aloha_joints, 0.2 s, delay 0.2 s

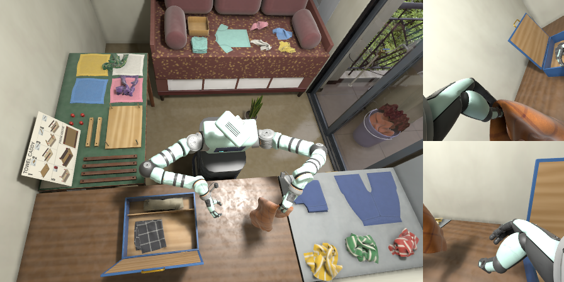R joints 91 84 -66 138 70 -59 137, 489 -103 246, 13 69 -71, 98 -19 0, 40, tips 12 13 104, 18 66 106, 3 66 105. L joints 126 80 -71 100 125 -80 47, 543 168 443, 18 -11 -98, -84 50 -21, 0, tips 11 -30 105, 14 -42 105, 2 -41 107. Torso joints 162. Base. Camera 722 -301 1580, -44 13 -89, 11 99 9
[2.195, 1.392, -1.236, 1.740, 2.178, -1.396, 0.824, 0.00, 0.011, -0.030, 0.105, 0.014, -0.042, 0.105, 0.002, -0.041, 0.107, 1.588, 1.460, -1.146, 2.402, 1.219, -1.024, 2.385, 0.50, 0.012, 0.013, 0.104, 0.018, 0.066, 0.106, 0.003, 0.066, 0.105, 0.162, 0.000, 0.000, 0.000]

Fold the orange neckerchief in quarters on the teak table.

[2.196, 1.392, -1.236, 1.740, 2.178, -1.396, 0.824, 0.00, 0.015, -0.051, 0.097, 0.016, -0.030, 0.100, 0.004, -0.032, 0.102, 1.587, 1.460, -1.146, 2.402, 1.219, -1.024, 2.385, 0.50, 0.012, 0.013, 0.104, 0.018, 0.066, 0.106, 0.003, 0.066, 0.105, 0.162, 0.000, 0.000, 0.000]
